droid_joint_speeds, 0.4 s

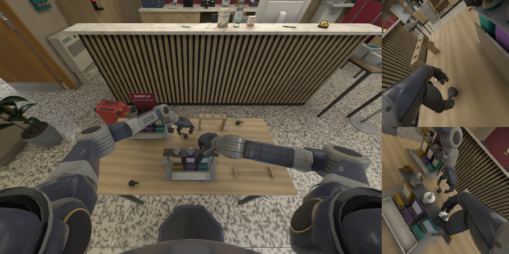R joints 48 65 -108 120 29 -66 58, 403 -68 159, 0 1 -100, 91 42 1, 22, tips 29 34 121, 25 67 125, 6 73 125, -10 43 56, -22 42 51. L joints 18 64 -92 46 106 -48 -62, 581 37 54, 0 0 -100, -26 97 0, 48, tips 15 -15 124, 24 -78 126, 7 -78 126, -10 -40 66, -21 -39 59. Torso joints 646. Base. Head 0 52. Camera 108 1 720, 61 0 -79, 0 -100 0

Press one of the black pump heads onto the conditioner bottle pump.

[-0.07, 0.21, 0.31, 0.15, 0.34, -0.20, -0.02, 0.55, -0.023, -0.015, 0.003, -0.003, 0.009, 0.002, 0.000, -0.002, 0.000, 0.001, -0.006, 0.018, 0.000, -0.007, 0.016, 0.01, 0.00, 0.00, 0.02, 0.00, 0.00, 0.01, 0.50, 0.000, 0.000, 0.000, 0.000, 0.000, 0.000, 0.000, 0.000, 0.000, 0.000, 0.000, 0.000, 0.000, 0.000, 0.000, -0.001, 0.000, 0.000, 0.000, 0.00, 0.00]
